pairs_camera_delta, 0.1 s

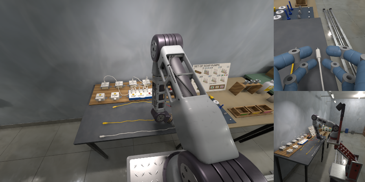R 352 235 664, 87 35 35, 0 70 -71, 22, tips 18 -19 131, 18 19 130, -18 13 147, -18 -13 147. Base. Head -6 45. Camera 692, 0 -71 -70

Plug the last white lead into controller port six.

position x=+10 y=+7 z=+8 rotation rx=+0.3 ry=-3.1 rz=-2.4 grip=+1 thumb thumb_x=+0 thumb_y=+0 thumb_z=+0 index index_x=+0 index_y=+0 index_z=+0 middle middle_x=+0 middle_y=+1 middle_z=+0 ring ring_x=+0 ring_y=+0 ring_z=+0 | base forward=+0 left=+0 turn_left=+0.0 | head pan=-0.1 tilt=+0.0
